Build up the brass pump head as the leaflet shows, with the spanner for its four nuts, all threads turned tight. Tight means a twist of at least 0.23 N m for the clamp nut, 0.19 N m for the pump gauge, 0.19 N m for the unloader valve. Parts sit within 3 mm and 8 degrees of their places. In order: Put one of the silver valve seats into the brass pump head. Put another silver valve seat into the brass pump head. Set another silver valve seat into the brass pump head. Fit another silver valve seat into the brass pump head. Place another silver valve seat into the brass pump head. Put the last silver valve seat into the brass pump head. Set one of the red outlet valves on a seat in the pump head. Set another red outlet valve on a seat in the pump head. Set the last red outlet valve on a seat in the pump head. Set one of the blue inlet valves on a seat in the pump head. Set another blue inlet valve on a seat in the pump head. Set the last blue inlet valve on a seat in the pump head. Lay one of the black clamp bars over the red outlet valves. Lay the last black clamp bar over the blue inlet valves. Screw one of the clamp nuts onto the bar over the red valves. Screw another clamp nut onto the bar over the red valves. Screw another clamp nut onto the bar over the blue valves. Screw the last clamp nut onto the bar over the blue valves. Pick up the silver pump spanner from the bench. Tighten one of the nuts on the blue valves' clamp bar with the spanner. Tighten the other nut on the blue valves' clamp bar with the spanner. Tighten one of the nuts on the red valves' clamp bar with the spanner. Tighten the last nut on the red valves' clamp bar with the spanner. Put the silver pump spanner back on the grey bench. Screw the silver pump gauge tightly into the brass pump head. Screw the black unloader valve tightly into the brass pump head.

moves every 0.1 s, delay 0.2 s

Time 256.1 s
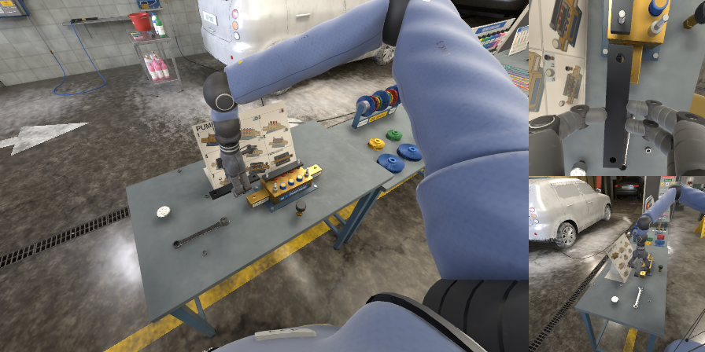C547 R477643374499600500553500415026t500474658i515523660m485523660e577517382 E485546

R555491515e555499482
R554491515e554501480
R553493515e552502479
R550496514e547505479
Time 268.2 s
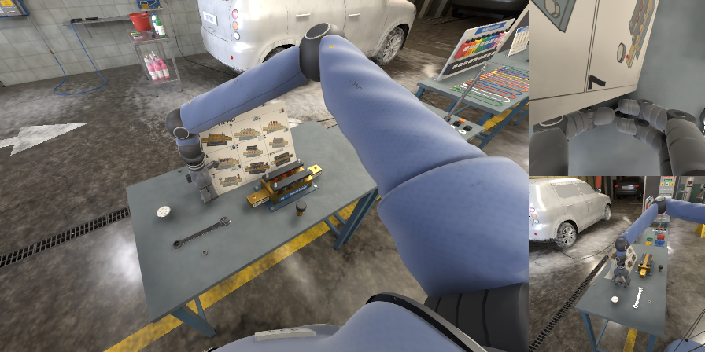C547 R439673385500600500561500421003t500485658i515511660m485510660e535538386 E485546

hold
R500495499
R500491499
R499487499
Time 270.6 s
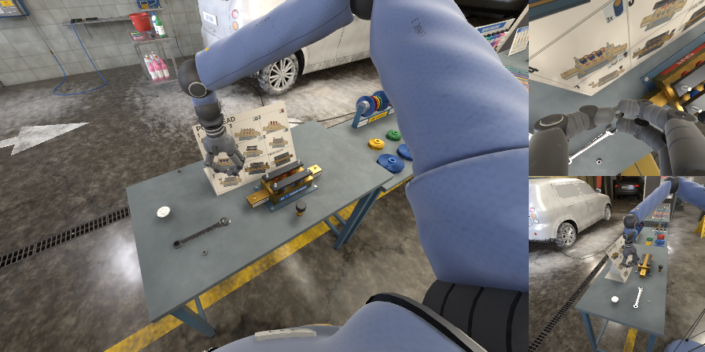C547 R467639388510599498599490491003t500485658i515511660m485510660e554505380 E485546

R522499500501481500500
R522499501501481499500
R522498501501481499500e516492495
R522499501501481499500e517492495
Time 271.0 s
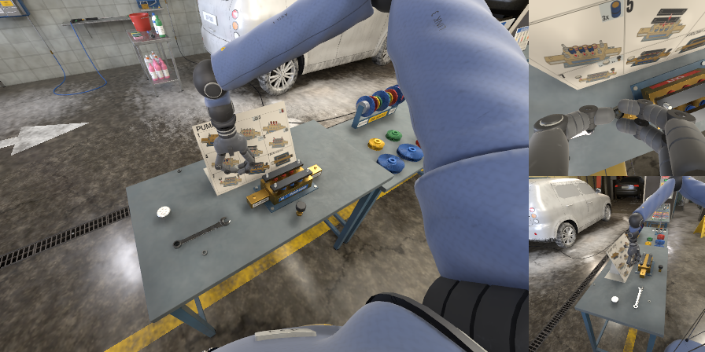C547 R476639389510599502598490518003t500485658i515511660m485510660e562502379 E485546

R522499500501481499500
R522499501501482499500
R522499500501482498500
R522500501501481498500
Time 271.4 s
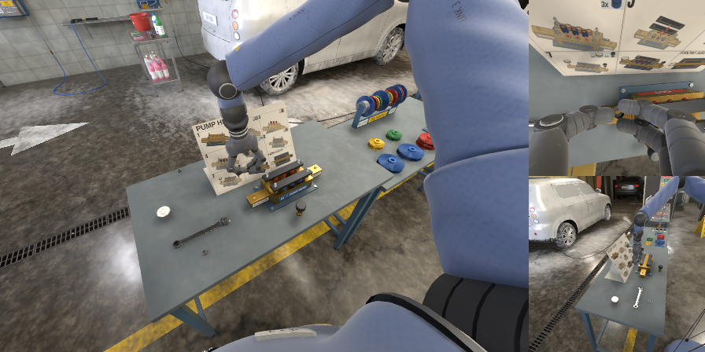C547 R486639390510599507589488544003t500485658i515511660m485510660e569498377 E485546

R521500501501481498500
R521500501501481498500e524505498
R522501500501481498500e527515501
R520504501501484498500e524515501
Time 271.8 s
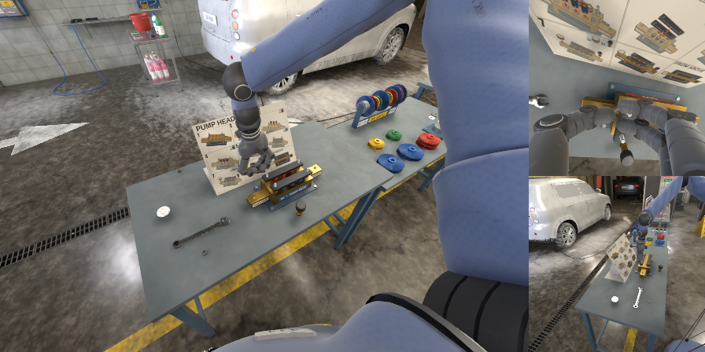C547 R495639392510599511574486566003t500485658i515511660m485510660e577496375 E485546

R516506500501487498500
R509508499501492498500
R502508499
R499506499
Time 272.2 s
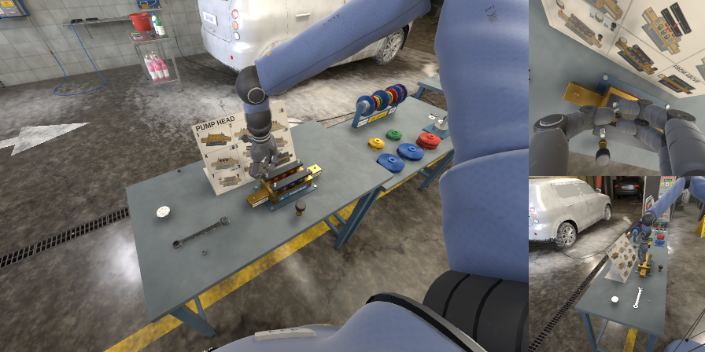C547 R503642392510599514557483581003t500485658i515511660m485510660e585500374 E485546

R499502499500500500500
hold
hold
hold
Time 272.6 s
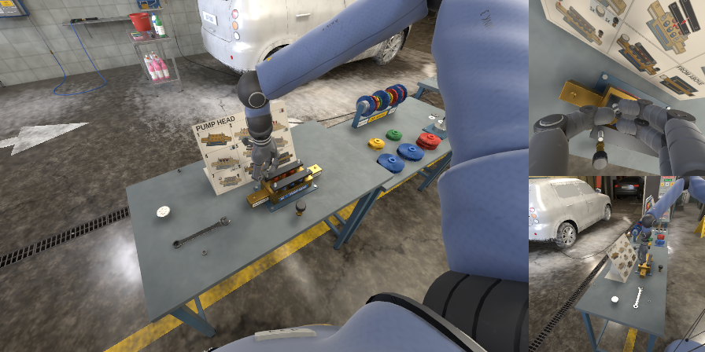C547 R503644392510598514556483581003t500485658i515511660m485510660e585501375 E485546

hold
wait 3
R499500498
R498501498
R498502498
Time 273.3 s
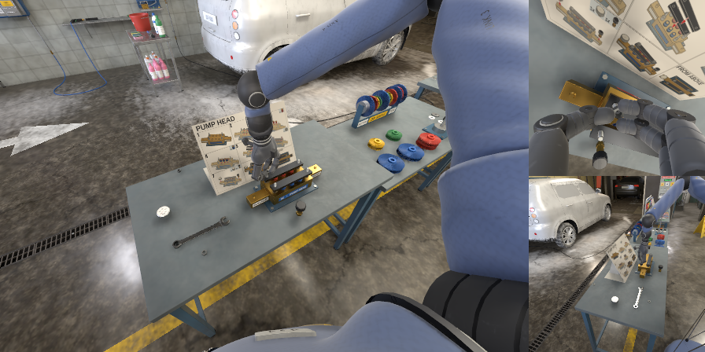C547 R503644392510598514556483581003t500485658i515511660m485510660e586501375 E485546

R499501499
R499501499
R499501499
hold
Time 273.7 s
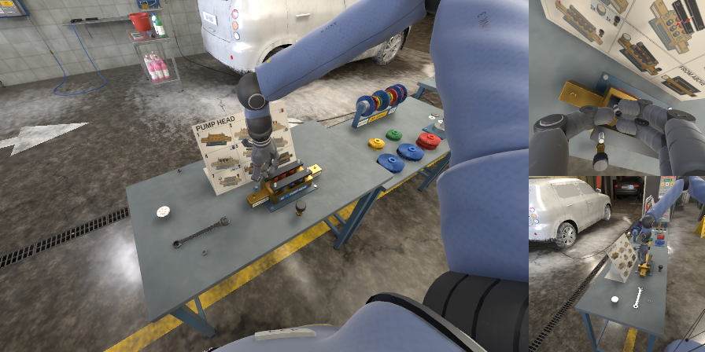C547 R503645392510598514556483581003t500485658i515511660m485510660e585502376 E485546

hold
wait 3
R500501499496500503500
R500503500492500506500
R501504500490500507500
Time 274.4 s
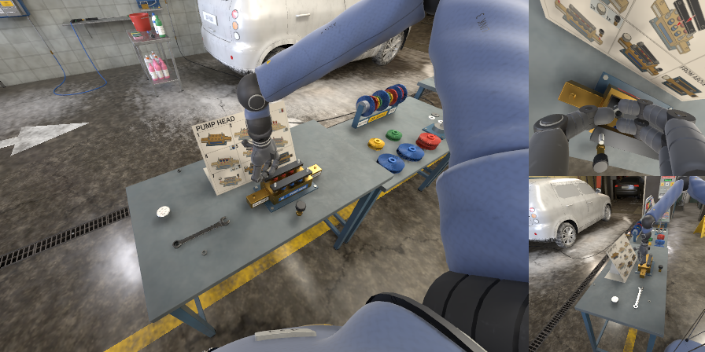C547 R503646392510598514556483581003t500485658i515511660m485510660e585503376 E485546

R501504500491499506500
R500502500494500504500
R499500499497502502500
R499500499500515500500
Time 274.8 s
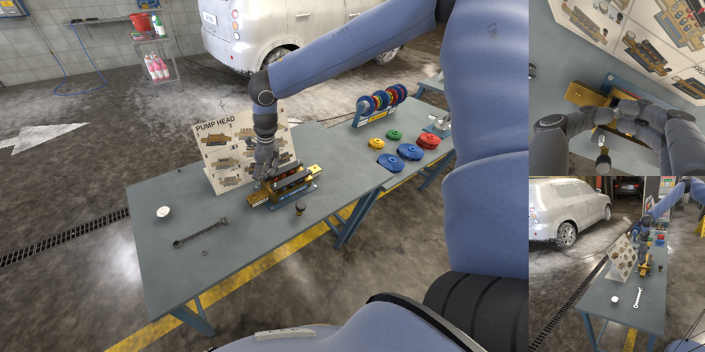C547 R503648392501600502556497583003t500485658i515511660m485510660e594507375 E485546

R498500499500529500500e502507502
R498500499500541500500
R499500499500548500500
R499500500500551500500e505513502
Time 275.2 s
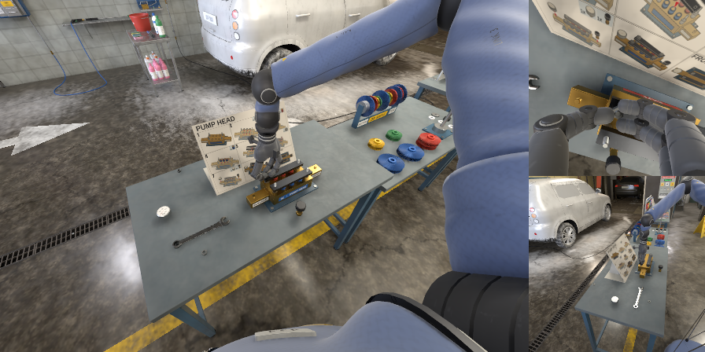C547 R503648392500600500572500570003t500485658i515511660m485510660e596510375 E485546

R499500500500551500500
R499500500500551499500
R499500500500552499500
R499500500501552500500e504513502
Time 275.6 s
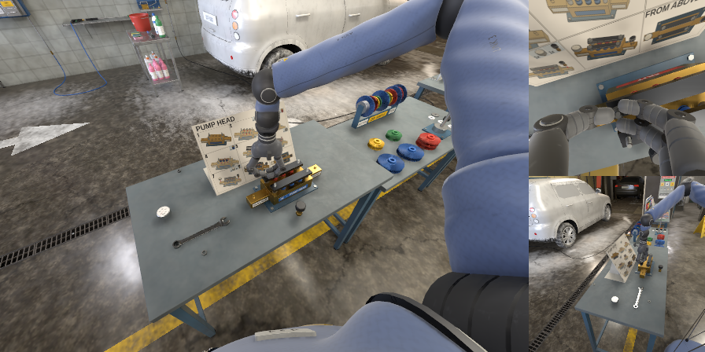C547 R502648393500600500600501507003t500485658i515511660m485510660e598514376 E485546

R499500500501552500500
R500500500500551500500e504510501
R500500500500551500500
R500500499500551500500
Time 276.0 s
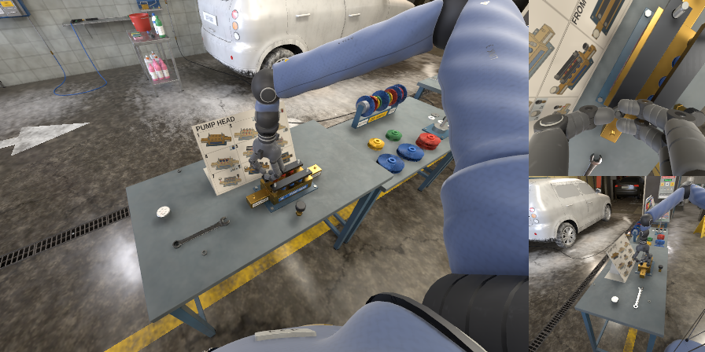C547 R502648393500600500579500438003t500485658i515511660m485510660e600519377 E485546

R500500499500552500500e504512501
R500500499500552500500
R499500499500551499500
R499500499500551499500e503512502
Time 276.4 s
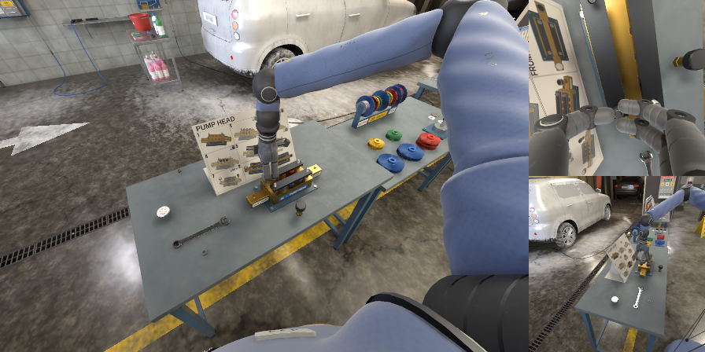C547 R503648393499600500517500402003t500485658i515511660m485510660e602522377 E485546

R499500499500551500500
R499500499500551500500e503512501
R499500498500551500500
R499500498500552500500e504509500
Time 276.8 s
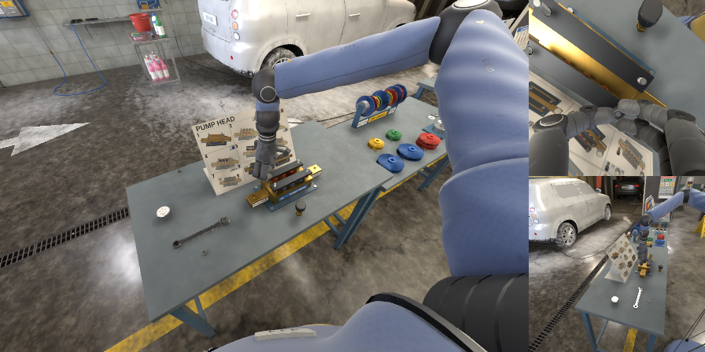C547 R503648393500600500447500415003t500485658i515511660m485510660e603527377 E485546

R499500498500552500500
R499500498500551499500
R499500498500551499500e502509501
R498500498500551500500
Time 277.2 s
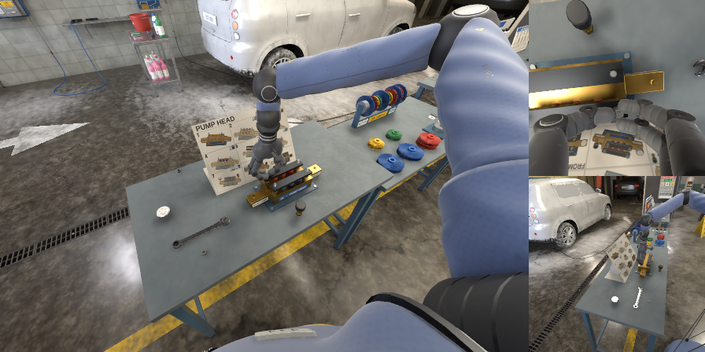C547 R503648393499600500404499472003t500485658i515511660m485510660e605530377 E485546

R498500498500552500500
R498500499500552500500e502510501
R498500499500551500500
R498500499500547500500e497496500
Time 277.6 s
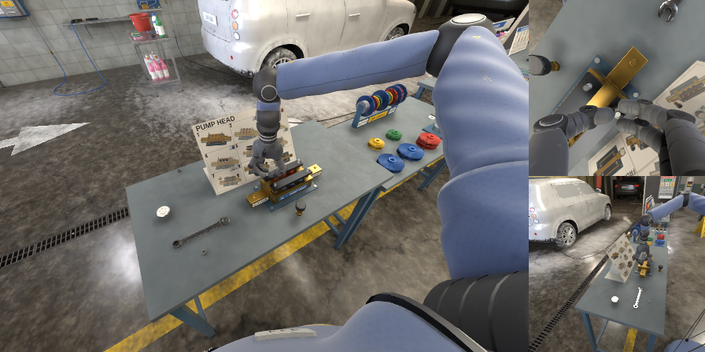C547 R503648393500600500410500544003t500485658i515511660m485510660e606533378 E485546

R498500499500542500500e494477498
R498500499500529499500t500502499i500498499m500498499e492474499
R498500499500514499500t500500501i500501500m500501500
Rt500498500i500502500m500502500
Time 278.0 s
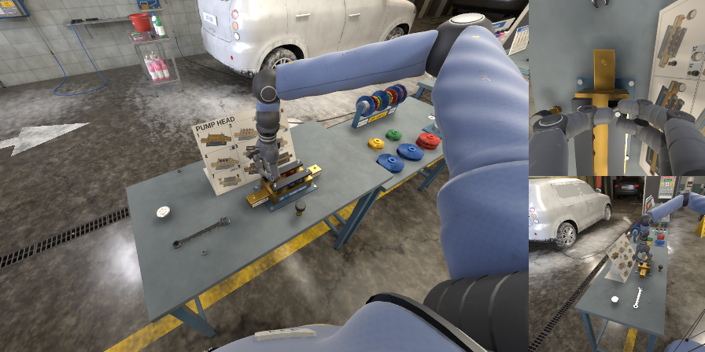C547 R503648392499600500457500590003t500484658i515510660m485509660e604530378 E485546

Rt500497500i500504500m500504500
Rt500496500i500505500m500505500
R499499498501500500500t500496500
Rt500497500
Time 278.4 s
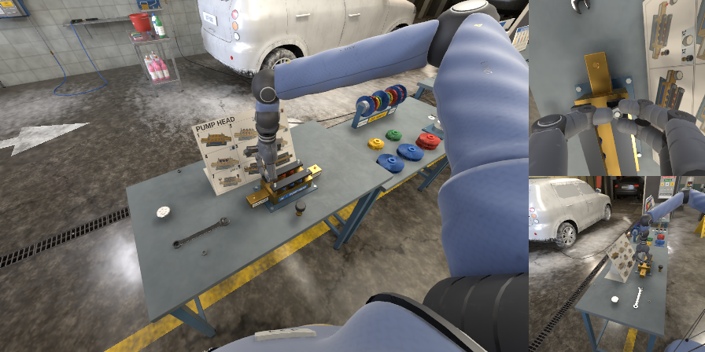C547 R503648393500600499469501595006t500483658i515512660m485511660e603527378 E485546

Rt500499500i500503500m500503500
Rt500501500m500503500
hold
Rt500502500
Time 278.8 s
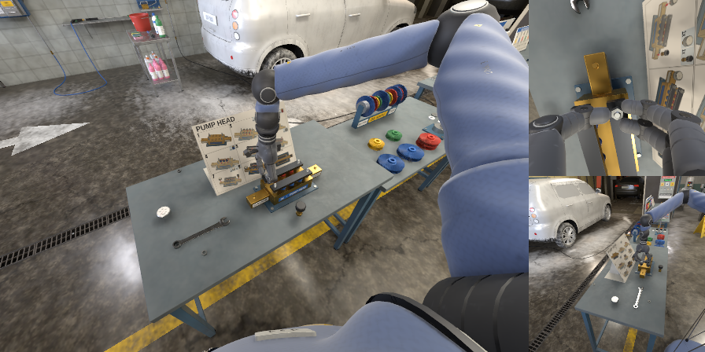C547 R503648392500600500469500595014t500479658i515516660m485515660e603527377 E485546

hold
hold
R500498499500491500500
R500497499500477500500e500497499
R500497499500464500500
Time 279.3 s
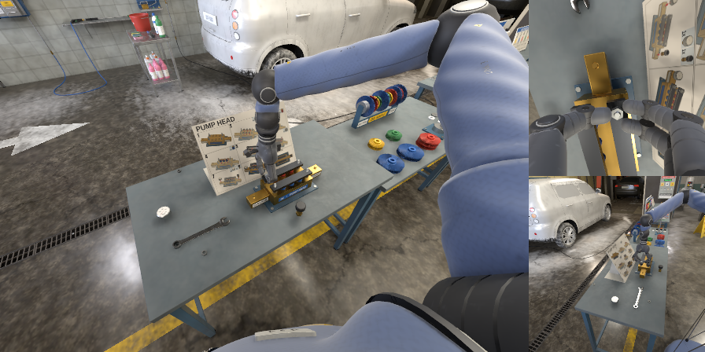C547 R503648392500600500468500595014t500481658i515518660m485518660e603527377 E485546

R500497499500455500500e500490498
R500497499500452500500
R499497499500451500500
R499498499500450500500e498493499
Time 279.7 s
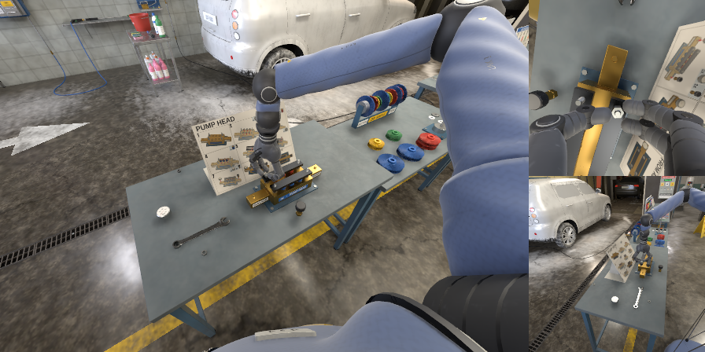C547 R503648392500600500424500564014t500481658i515518660m485518660e603524377 E485546

R499498500500450500500
R500498500500450500500e496492499
R499499499500450500500
R499498499501450500500e496492499
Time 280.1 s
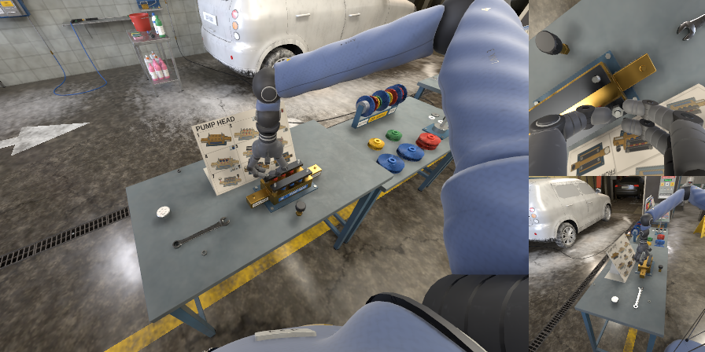C547 R503647393500600500400500499014t500481658i515518660m485518660e602520376 E485546

R500499499501450500500
R499498499500451500500e495491499
R499499499500451500500
R498498500500450500500e495490499
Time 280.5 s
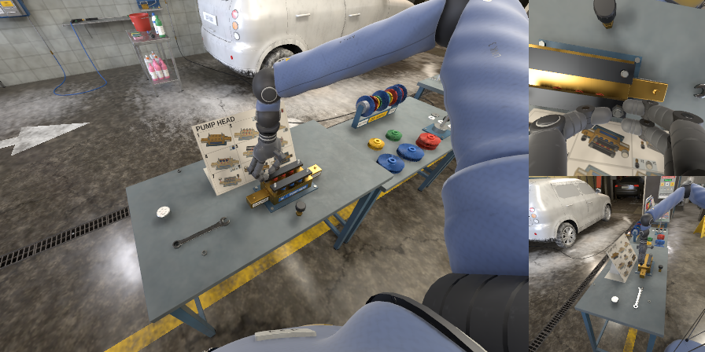C547 R503648393500600500426500433014t500481658i515518660m485518660e600517376 E485546

R499499499500450500500
R498498499500450500500e494491499
R499498498501450500500
R499498498501450500500e494490498
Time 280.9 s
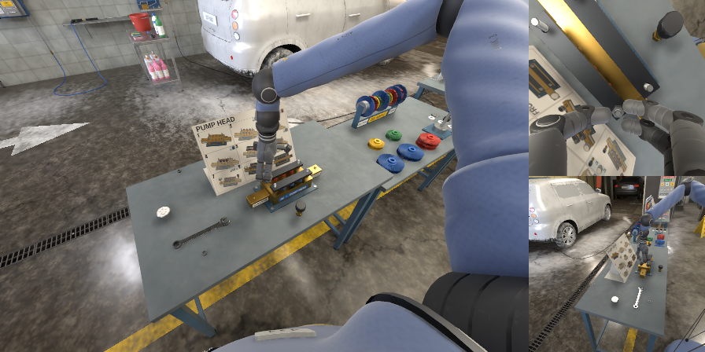C547 R503648393500600500488500401014t500481658i515518660m485518660e598512376 E485546

R499499498500450500500
R498499499500449500500e493489498
R499498499500449500500
R499498498500448500500
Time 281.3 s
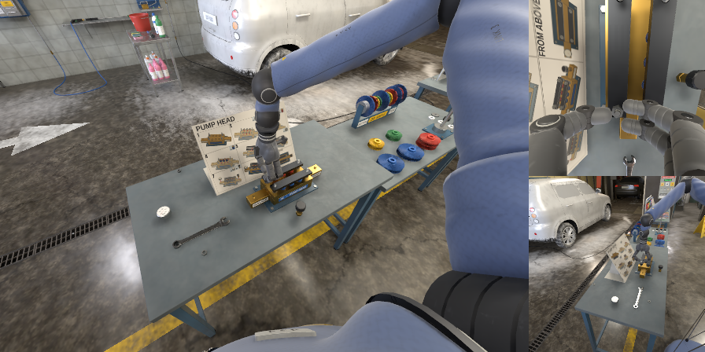C547 R503647393500600500556500417014t500481658i515518660m485518660e595508375 E485546

R499498498500448500500e494490498
R500499498500448500500
R499499498500448500500e492488498
R500499498500448500500
